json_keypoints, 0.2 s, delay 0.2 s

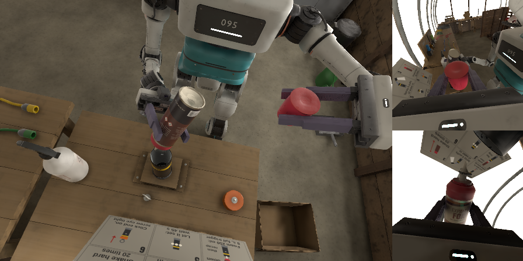R 513 -86 355, 82 45 36, -29 86 -42, 65. L 457 134 504, -8 -90 -42, -100 9 0, 53. Base. Camera 712 -51 845, -42 4 -91, -18 97 13
{"right": {"points": [415.2, -139.9, 311.8, 525.3, -122.2, 373.2, 501.0, -49.4, 337.2]}, "left": {"points": [466.5, 242.7, 554.8, 420.6, 137.4, 504.4, 493.3, 131.0, 504.4]}, "base": [0.0, 0.0, 0.000]}

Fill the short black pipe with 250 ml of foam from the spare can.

{"right": {"points": [414.5, -144.1, 310.5, 530.3, -134.5, 358.5, 505.4, -64.9, 346.5]}, "left": {"points": [465.8, 242.9, 555.1, 425.0, 137.2, 504.6, 487.9, 131.7, 504.7]}, "base": [-0.1, 0.0, 0.000]}
